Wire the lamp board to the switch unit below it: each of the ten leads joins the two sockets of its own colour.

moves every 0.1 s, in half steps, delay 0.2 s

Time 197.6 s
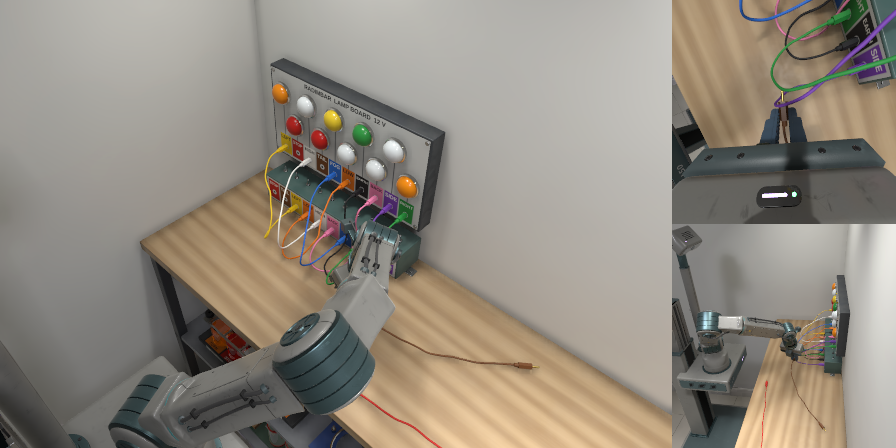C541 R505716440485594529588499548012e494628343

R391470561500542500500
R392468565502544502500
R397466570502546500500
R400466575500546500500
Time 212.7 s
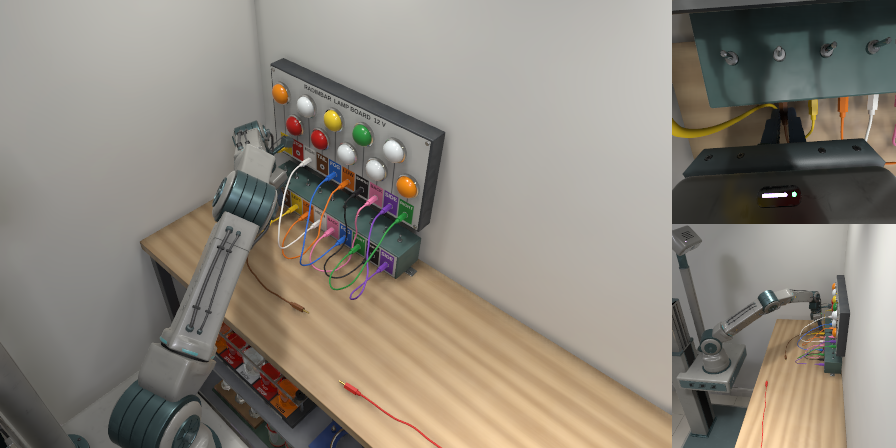C541 R462726527522596515574493434011e459648433

hold
R509502504
R510500502
R508500502
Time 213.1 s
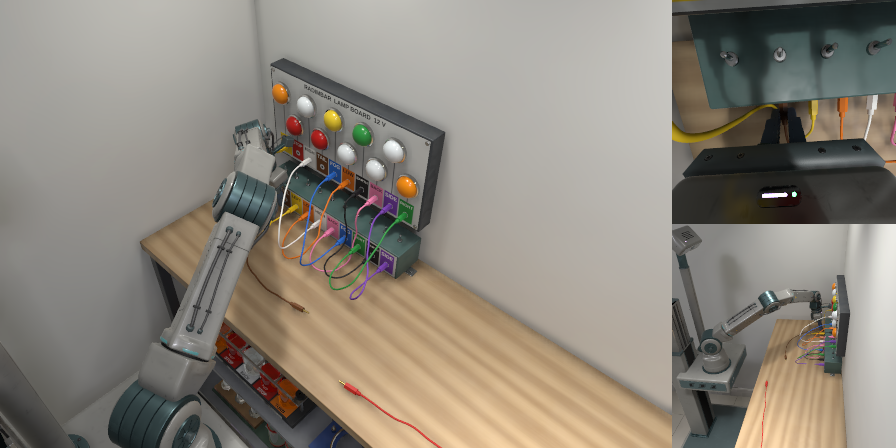C541 R462726527522597513574492433011e459649434

hold
hold
R509500504
R502500500500500500500
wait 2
R502500500
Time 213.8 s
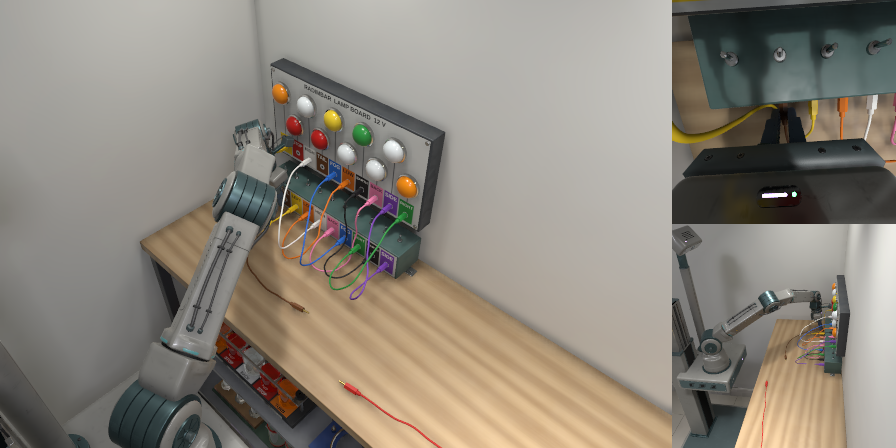C541 R462726527522597513574492433011e458649434

hold
R504500501502500498500
R505500505515500497500
R506498509526500495500
R512496513524500495500
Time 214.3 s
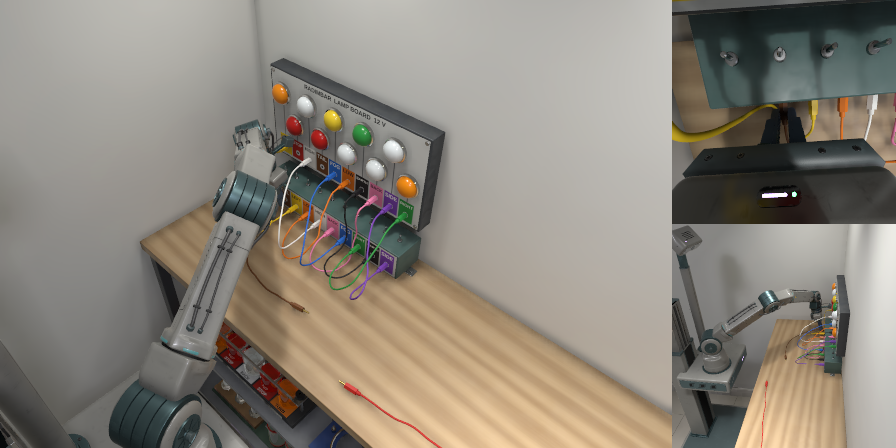C541 R462726527522597514574492433011e458648434

R515496515513500495500
R521496519509500494500
R523496519509500494500
R523496519509500494500
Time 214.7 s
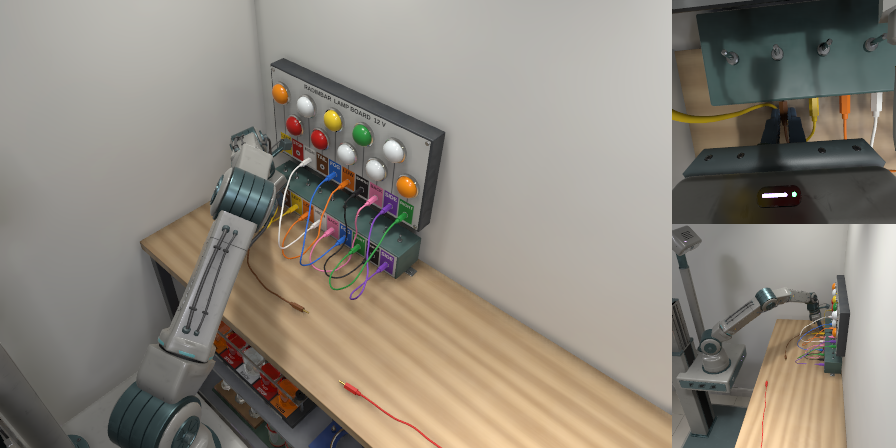C541 R462727527524594524574498433011e459644431

R526496522509502494500
R528498522
R526500520
R525498518
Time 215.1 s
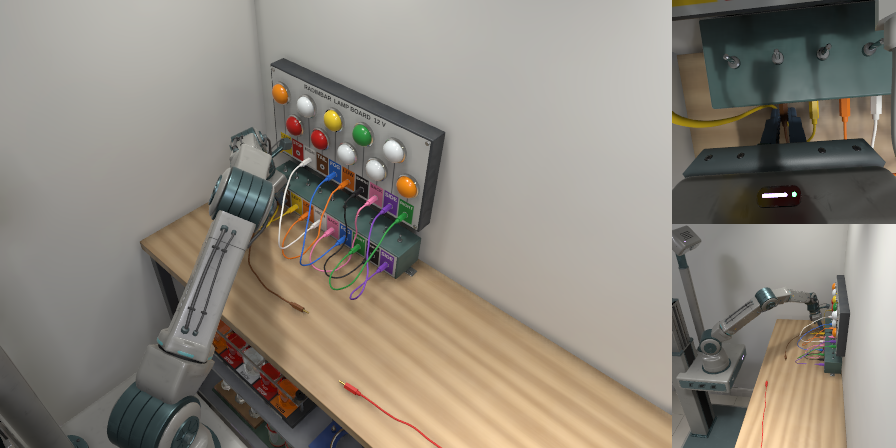C541 R463726528526593526574498433011e459644431

R525498516
hold
R525496518
hold
R523498519
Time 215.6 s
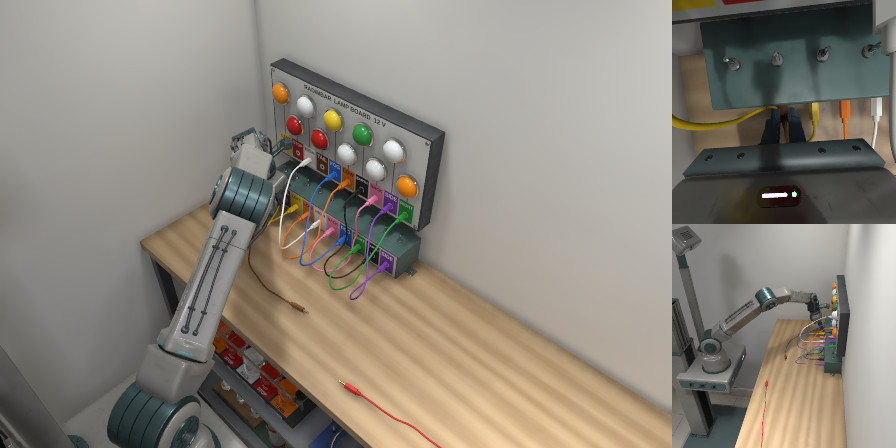C541 R463726528525593526574499433011e459644431

R518498514505500495500
R511498508502500498500
R504498503500500500500
R498498500500500502500
R498500500
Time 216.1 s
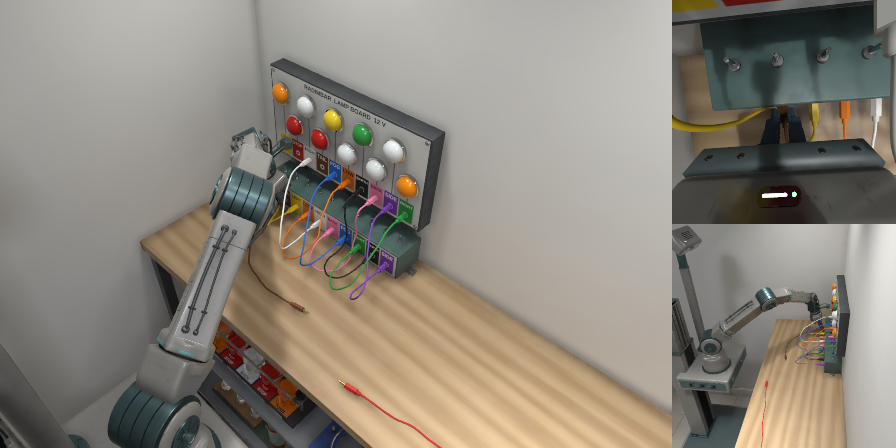C541 R464726528525593526574498433011e459644431

R498500500
R498500500
R496500499
hold
hold
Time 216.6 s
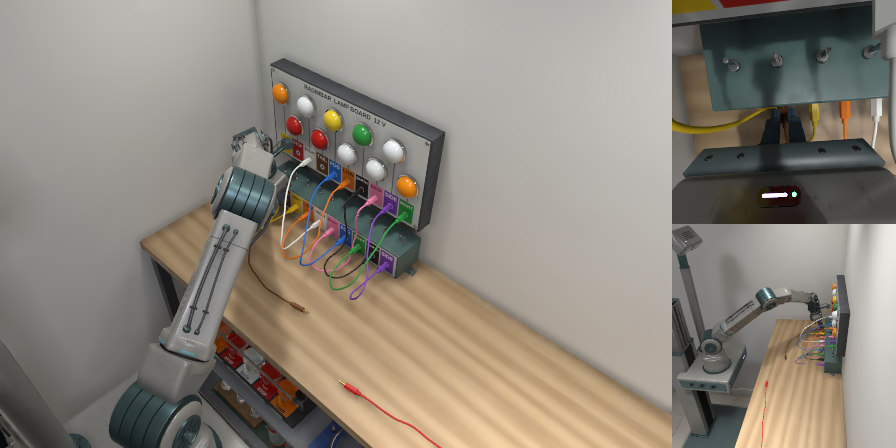C541 R464726528525593526574499433011e459643430

hold
R500500500500500500500 B500500500
hold
hold
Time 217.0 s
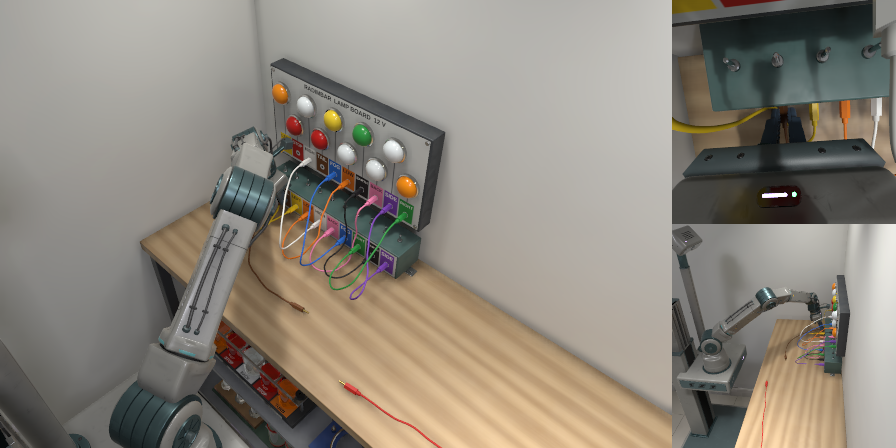C541 R464726528525593526574499433011e459643430

hold
R498500500500500500516
hold
hold
hold
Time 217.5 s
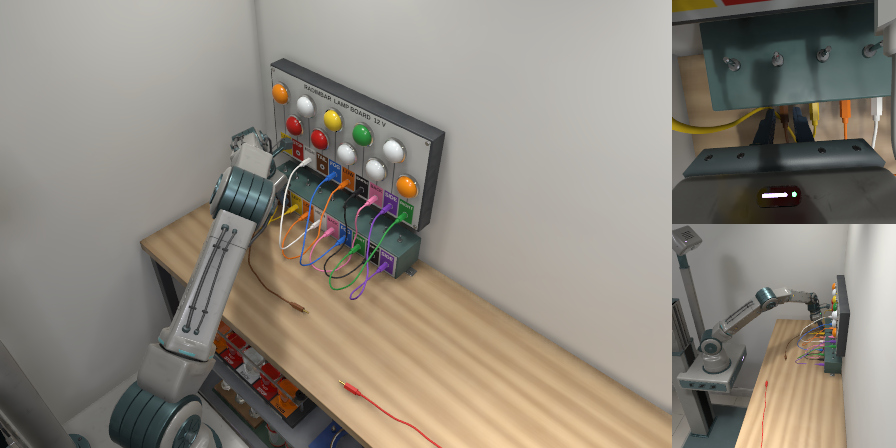C541 R463726528525593526574498433027e458643431

R500496500
R492478490500498502500
R480450479
R476414468
R477390463500502498500
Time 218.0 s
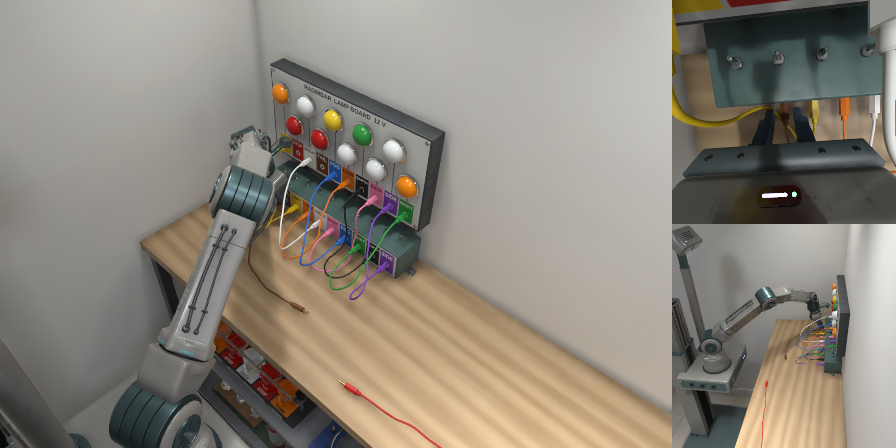C541 R462724527524594526574499433027e458642430

R487378454503510496500
R495380446505520497500e481432437
R509396426505532495500e478432428
R522420405506540493500e474432419
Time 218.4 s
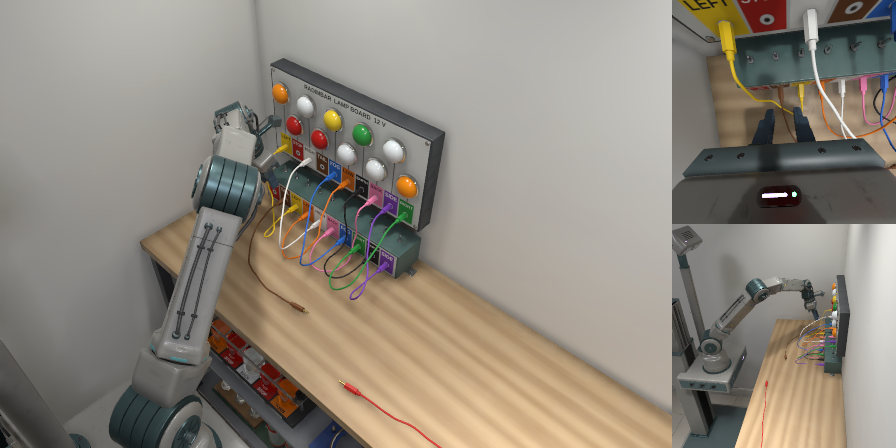C541 R458702519527593526572499430027e455630421

R533452384504550491500e469434414
R539480373504556491500
R543504372504560489500
R545518375502562488500
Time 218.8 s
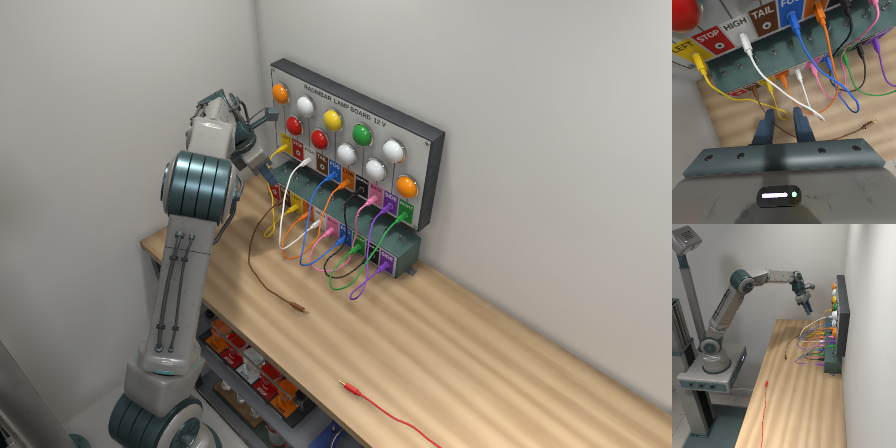C541 R462688503537590522552500415027e450616404

R542528378501562488500
R542536380500562490500
R539546382498562489500
R537556383498560491500
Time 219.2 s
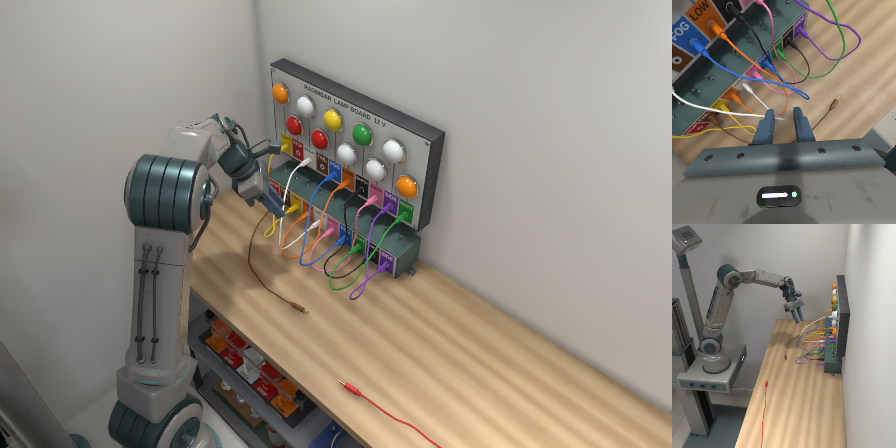C541 R471691474551586504508500400027e443608391

R532574394498558491500
R530590406497554493500
R521602431497544495500e532524543
R514602454496536497500
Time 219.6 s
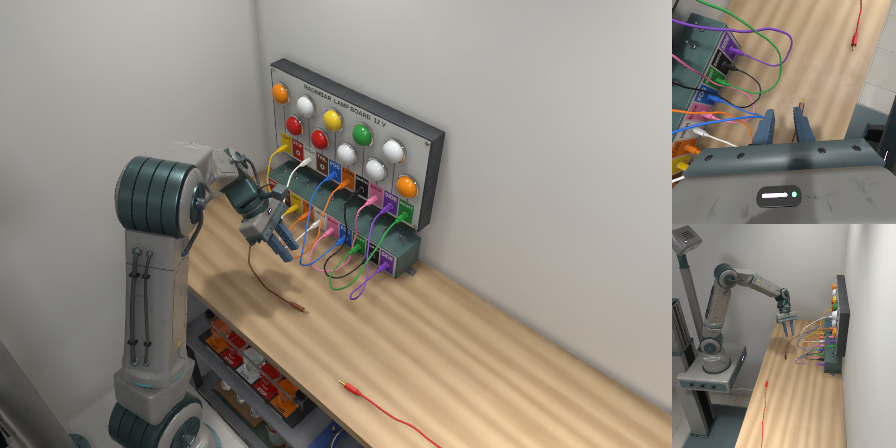C541 R477704452553583482467500406027e442607388

R508588473498522498500
R502570488500512500495
R499542496
R500518500
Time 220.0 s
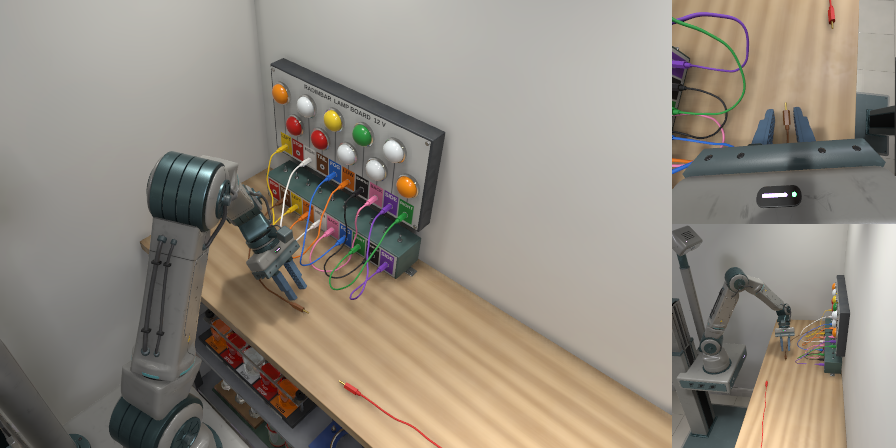C541 R480721443550581470448500414027e448612398

R500502500500500500500
hold
hold
R498508502
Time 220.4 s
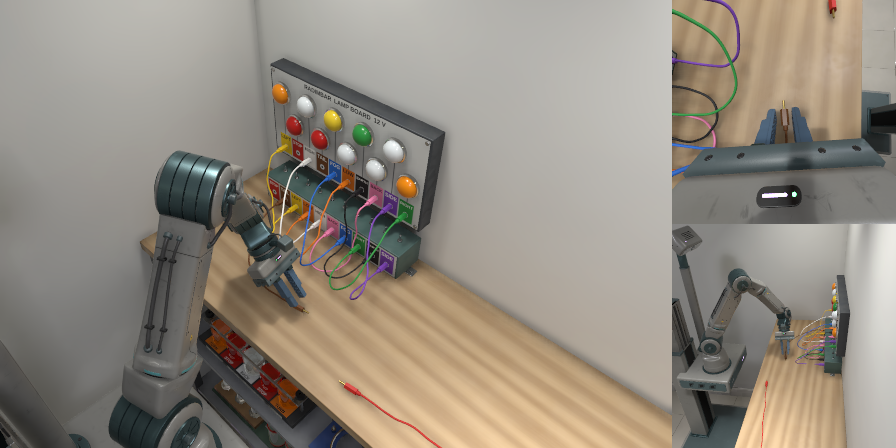C541 R480727443549582469447500415022e449614401

R495516503500498500500
R495526503
R498528502
R500522500
R500512500
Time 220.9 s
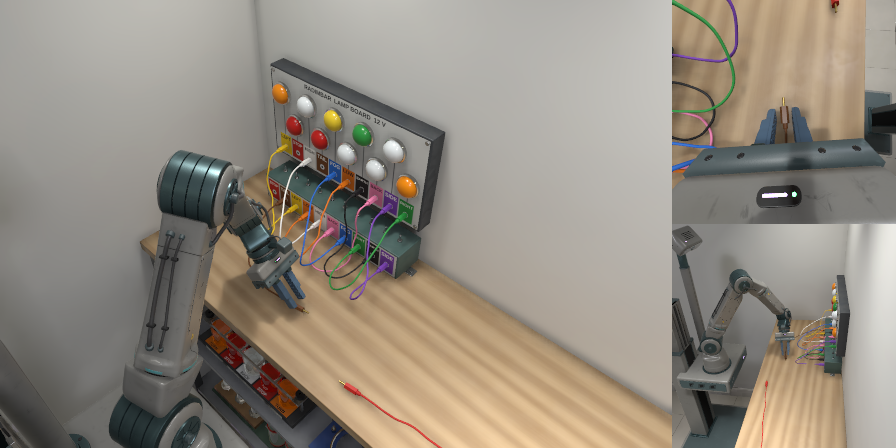C541 R479729443549582469447499415022e450616403

hold
R500502500
R500500500500500500478
hold
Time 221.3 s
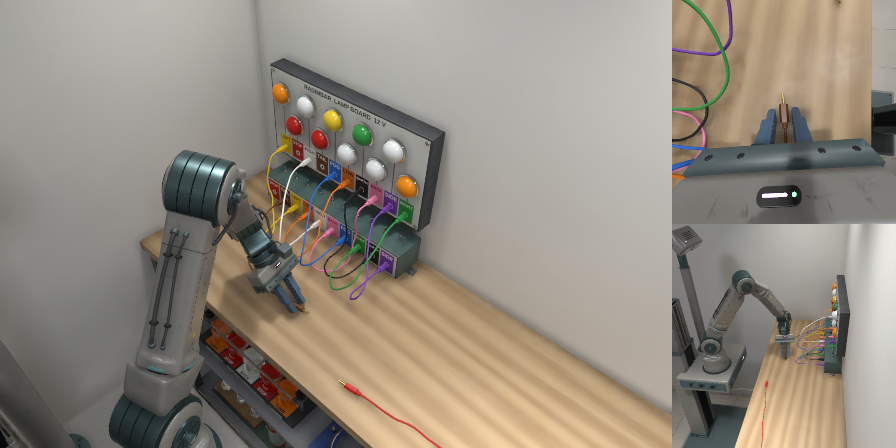C541 R479733443549581469447499415022e450617405

hold
hold
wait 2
R500470500500498500500
R499434504500494500500
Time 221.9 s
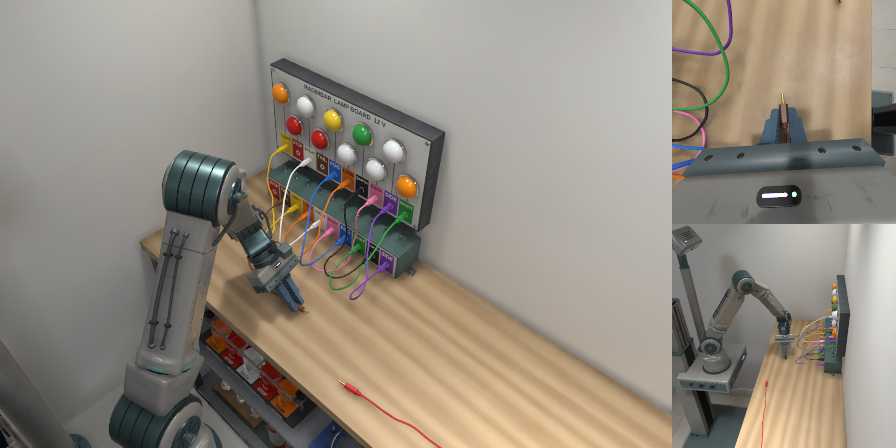C541 R479733443549581469447499415012e450617405

R497398514502480500500
R495384525500466500500
R489378541500454500500
R485382554500448500500
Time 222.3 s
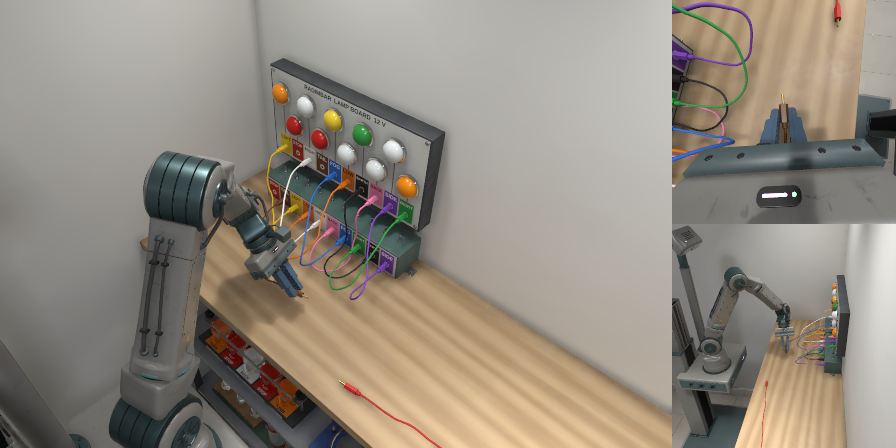C541 R479718445551582474455500411012e447612398

R479392571500444500500
R476406587500440500500
R475426601500438500500
R479444610500438498500
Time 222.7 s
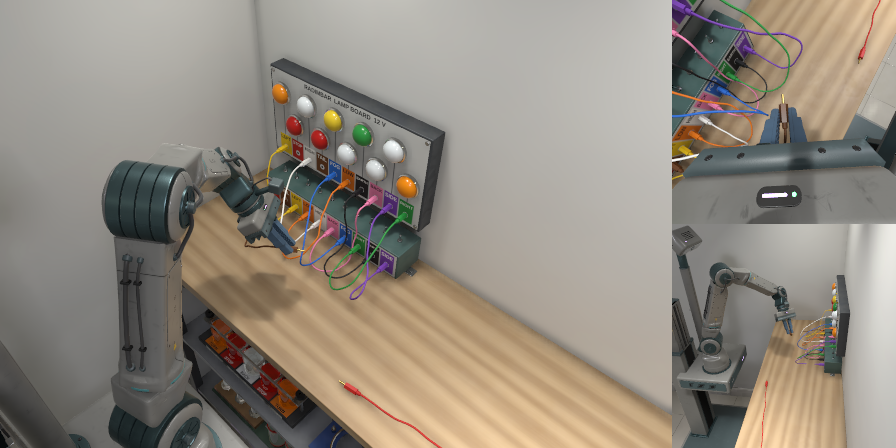C541 R476698455557582491485500401012e439605384

R485464619500438498500e522510531
R492480627500438500500
R505502630500440500500
R517520630502442500500
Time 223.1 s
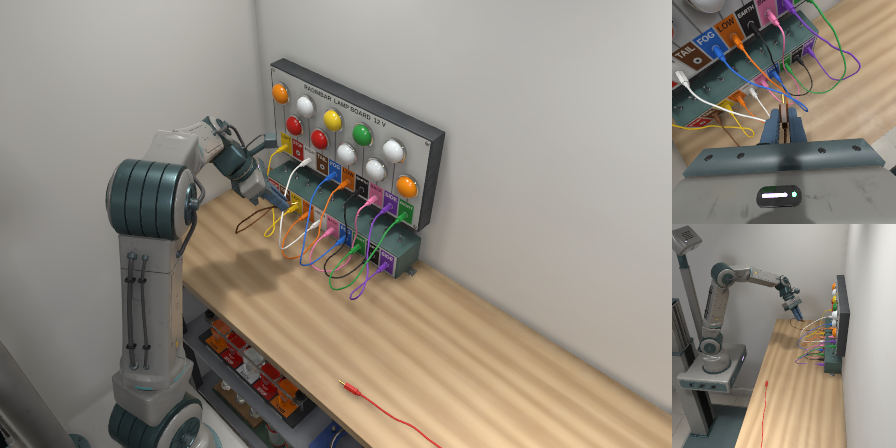C541 R472685480555582518533499405012e440606386

R529538623502448500500
R540546611502456500500
R544544591502470500500
R542534570502482500500
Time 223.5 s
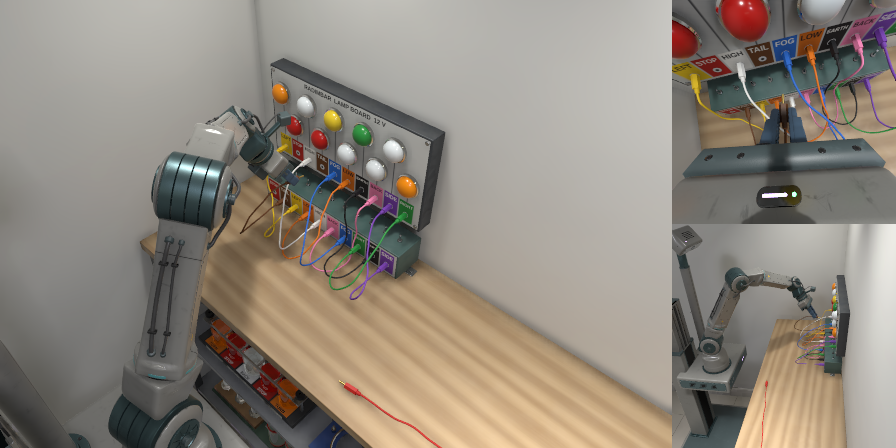C541 R476689505544582537565498424012e449612398

R535522546500492500500
R527512528500496500500
R514504513
hold
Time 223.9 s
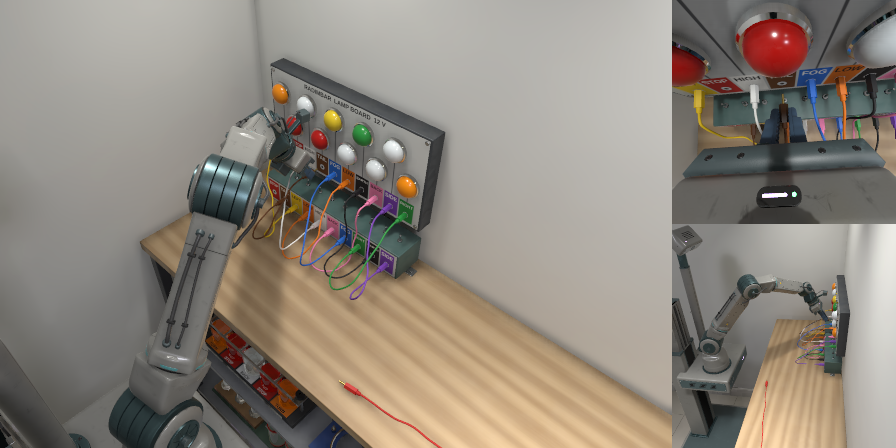C541 R483695517540582542574498433012e458621408

R500500500
hold
hold
hold
R502500500
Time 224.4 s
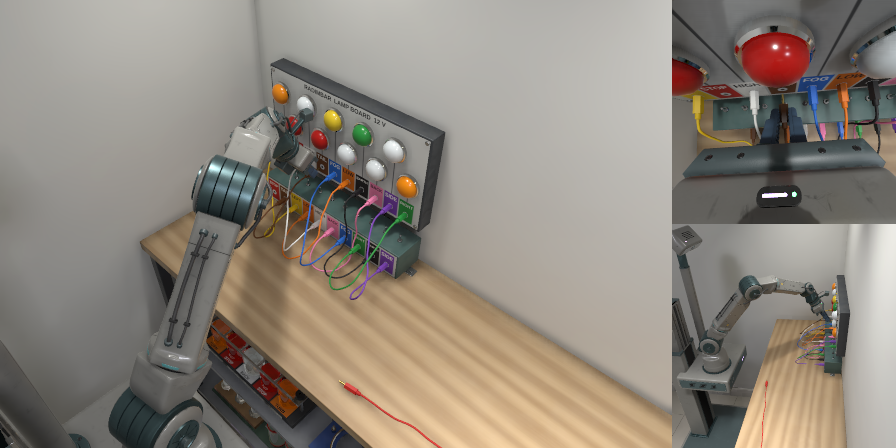C541 R485695519539582542574498433012e459623410

R504500503
R507500506
R509500508
R508500510
R508500510
